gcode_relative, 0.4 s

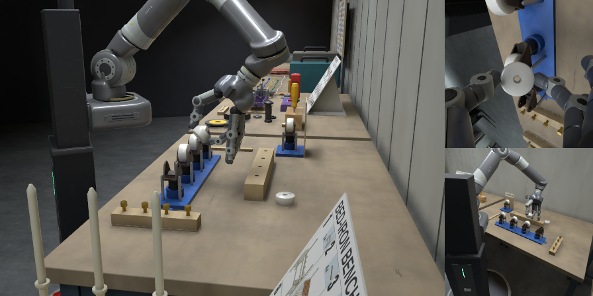R 222 -415 160, -53 31 -79, 52 -62 -60, 43, tips 0 -36 175, 30 94 176, 0 30 178, -30 107 171. Base. Camera -207 -1558 443, 37 89 -26, 92 -39 -1

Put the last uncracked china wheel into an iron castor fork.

G91 G1 X-46.2 Y-35.0 Z6.3 A-19.4 B9.6 C-28.4 S28.3
